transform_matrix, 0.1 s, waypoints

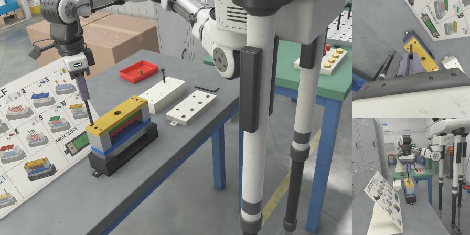R 558 245 257, 0 0 -100, 88 -48 0, 12. Base. Camera -157 702 698, 55 -62 -56, -79 -61 -10
matrix: 0.477 0.879 0.004 0.558 0.879 -0.477 -0.002 0.245 0.001 0.004 -1.000 0.257; gripper: 0.012
base: 0.000 0.000 0.000

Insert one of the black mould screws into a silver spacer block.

matrix: 0.482 0.876 0.003 0.555 0.876 -0.482 0.000 0.241 0.002 0.003 -1.000 0.253; gripper: 0.000
